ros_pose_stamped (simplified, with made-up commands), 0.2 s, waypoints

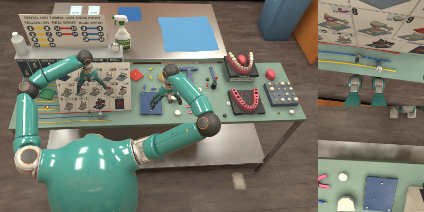R 284 -383 282, 0 1 -100, -2 100 1, 126, tips 0 -75 146, 12 74 147, -12 74 147. L 496 -12 205, 0 0 -100, 0 -100 0, 126, tips 0 75 145, 12 -74 147, -12 -74 147. Base. Camera -510 -145 1387, 57 -15 -81, -17 -98 6
right_pose: {position: {x: 0.2842, y: -0.3827, z: 0.2819}, orientation: {x: 0.009, y: -1.000, z: -0.005, w: 0.000}}
right_gripper: {position: 0.1261}
right_thumb: {thumb_x: 0.0000, thumb_y: -0.0749, thumb_z: 0.1456}
right_index: {index_x: 0.0115, index_y: 0.0736, index_z: 0.1467}
right_middle: {middle_x: -0.0115, middle_y: 0.0736, middle_z: 0.1467}
left_pose: {position: {x: 0.4957, y: -0.0118, z: 0.2052}, orientation: {x: 1.000, y: 0.000, z: 0.001, w: 0.001}}
left_gripper: {position: 0.1261}
left_thumb: {thumb_x: 0.0000, thumb_y: 0.0751, thumb_z: 0.1454}
left_index: {index_x: 0.0115, index_y: -0.0740, index_z: 0.1466}
left_middle: {middle_x: -0.0115, middle_y: -0.0740, middle_z: 0.1466}
base: {forward: 0.0000, left: 0.0000, turn_left: 0.000}

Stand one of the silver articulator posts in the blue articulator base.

right_pose: {position: {x: 0.2870, y: -0.3820, z: 0.2729}, orientation: {x: 0.048, y: -0.999, z: -0.021, w: -0.001}}
left_pose: {position: {x: 0.4954, y: -0.0121, z: 0.2059}, orientation: {x: 1.000, y: 0.000, z: 0.001, w: 0.001}}
